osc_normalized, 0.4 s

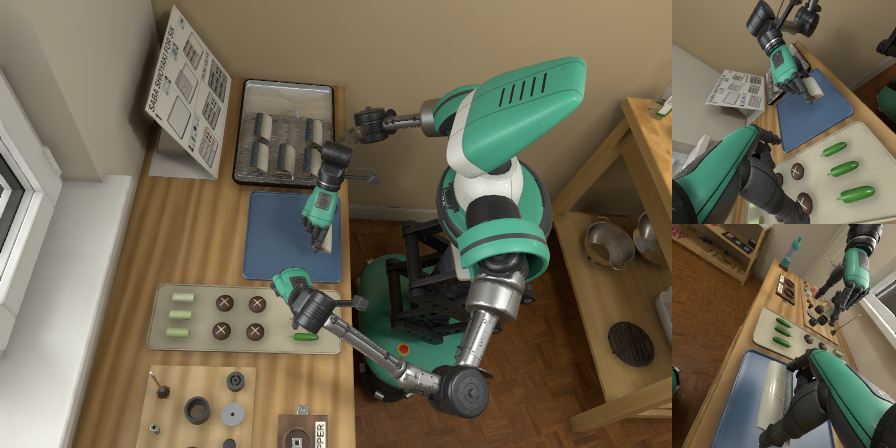R 442 47 83, 1 1 -100, 30 95 1, 63, tips 15 -8 124, 15 97 126, 6 44 68, -10 41 61, -21 40 55. L 519 265 154, 17 -1 -99, -17 98 -4, 72, tips 15 13 123, 15 -105 124, 6 -44 74, -10 -40 66, -22 -39 59. Base. Camera 559 724 1191, -12 -53 -84, -99 3 12

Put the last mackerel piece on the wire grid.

[0.129, -0.549, -0.002, 0.000, 0.000, 0.000, 0.04, -0.001, 0.026, -0.004, 0.000, -0.040, 0.003, 0.000, 0.006, -0.006, 0.000, 0.008, -0.016, 0.000, 0.007, -0.019, 0.000, 0.000, 0.000, 0.000, 0.000, 0.000, -0.50, 0.000, 0.000, 0.000, 0.000, 0.000, 0.000, 0.000, 0.000, 0.000, 0.000, 0.000, 0.000, 0.000, 0.000, 0.000, 0.000, 0.000, 0.000]
